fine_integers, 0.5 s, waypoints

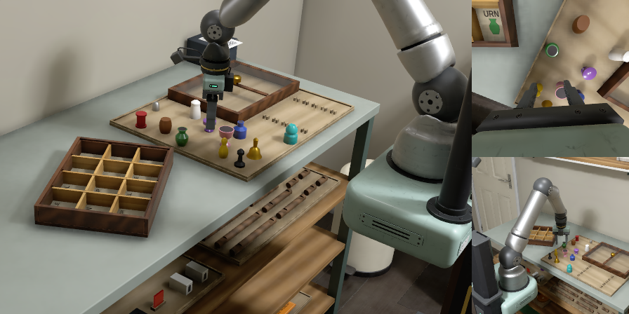R 532 92 90, 0 0 -100, 57 -82 0, 54. Camera -344 1392 834, 46 -75 -47, -83 -56 8
53227,9187,9009,29970,9303,26,5382

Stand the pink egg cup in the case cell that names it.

51625,4614,7819,29994,9407,-54,5382
